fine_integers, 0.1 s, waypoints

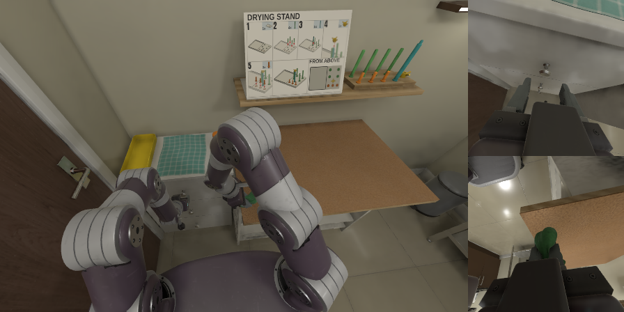R 340 -112 883, -1 -49 -87, 100 -4 0, 14. L 490 189 712, 70 -1 -71, 0 -100 0, 60. Base. Camera 20 -11 1536, 65 -10 -75, -15 -99 0
34017,-11244,88304,19716,18965,-5137,1422,49015,18875,71214,29020,-29,11910,5969,0,0,0

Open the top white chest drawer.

33998,-11275,88306,19649,19016,-5122,715,50486,18989,69277,28467,-121,13281,5969,-4,69,0
